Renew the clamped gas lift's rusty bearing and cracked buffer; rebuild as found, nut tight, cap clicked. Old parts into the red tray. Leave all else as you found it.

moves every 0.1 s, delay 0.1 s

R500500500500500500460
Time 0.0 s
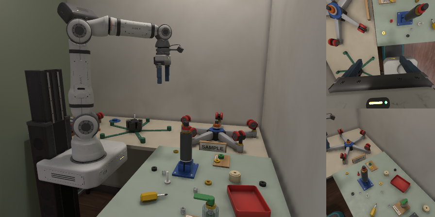C513 R498528528501600501468501405110e410471498

R502501496500500500460
R504503489499500501460
R508506477499500501460
R513509465500500500460
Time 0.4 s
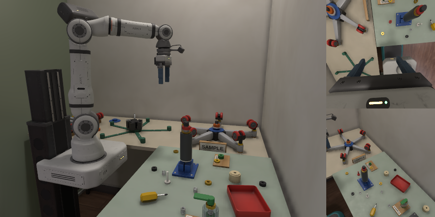C513 R499528525500600500468500405087e411471498

R517511455500500500460
R518512450500500500461
R520513448
R519513447
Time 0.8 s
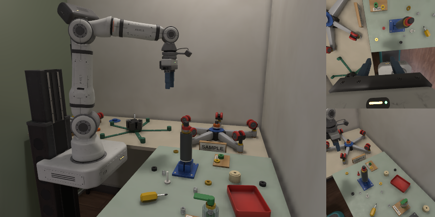C513 R506533507500600501468500405051e414471498

R520513447
R520514448
R520516448
R519519449
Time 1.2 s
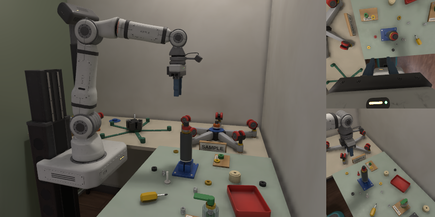C513 R514539485500600501468500405034e422472496

R517525454
R514531462
R510532474
R505527487
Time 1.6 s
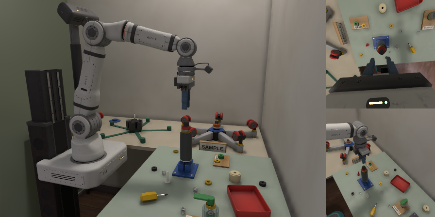C513 R520549468500600500468500405034e432474491

R501518496
R500509500
R500503500500500500500
hold
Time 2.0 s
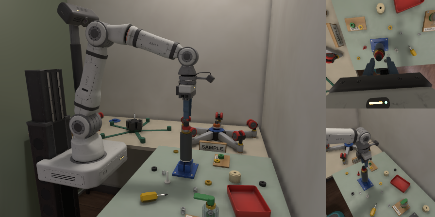C513 R521556466500600500468500405034e435475490

hold
R499507504
R498514507
R498520506
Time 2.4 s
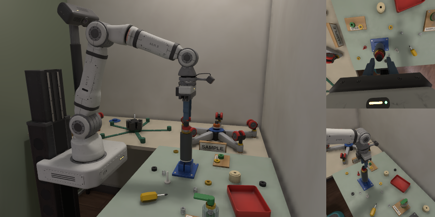C513 R521558467500600500468500405034e435475490

R499519503
R500514500
R500507500
hold
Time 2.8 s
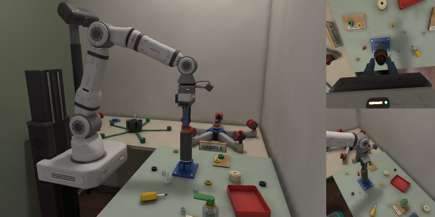C513 R521565468500600500468500405034e437476490

hold
R500500500500500500466
hold
hold
hold
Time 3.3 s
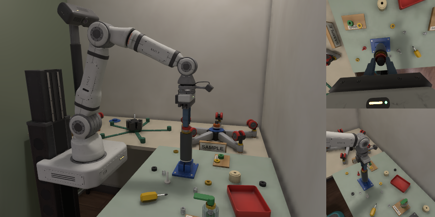C513 R521565468500600500468500405025e437476490

hold
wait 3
R500496501
R500493501
R500489501
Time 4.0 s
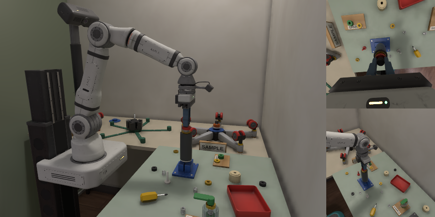C513 R521565468500600500468500405021e437476490

R500484501
R498477502
R495481504
R486489511
